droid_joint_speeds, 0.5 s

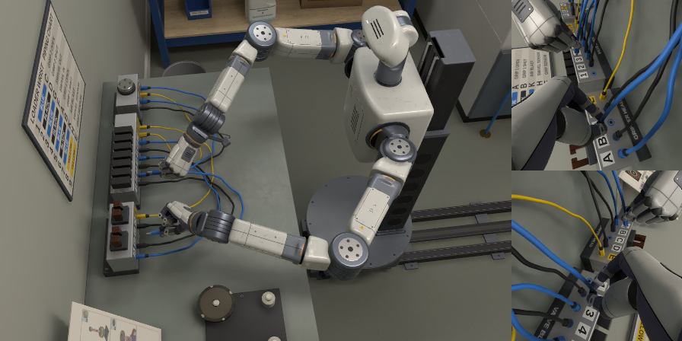R joints 105 1 -106 64 70 -38 -20, 729 122 103, 76 -19 -62, 16 98 -11, 0, tips 14 36 124, 17 55 126, 7 45 63, -10 43 56, -22 42 51. L joints 90 57 -84 80 107 -38 -85, 730 317 103, 77 12 -63, -16 99 -1, 0, tips 13 -36 125, 16 -55 126, 7 -45 65, -10 -42 58, -21 -40 53. Torso joints 521. Base. Camera 530 989 1322, -5 -57 -82, -99 11 -2

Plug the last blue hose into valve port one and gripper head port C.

[-0.27, -0.09, 0.24, -0.28, -0.01, 0.19, -0.31, 1.00, 0.001, -0.003, 0.002, -0.001, 0.003, 0.001, 0.000, 0.000, 0.000, 0.000, 0.000, 0.000, 0.000, 0.000, 0.000, -0.11, -0.14, 0.09, -0.23, 0.19, -0.07, -0.33, 1.00, 0.000, 0.000, 0.000, 0.000, 0.000, 0.000, 0.000, 0.000, 0.000, 0.000, 0.000, 0.000, 0.000, 0.000, 0.000, 0.001, 0.000, 0.000, 0.000]
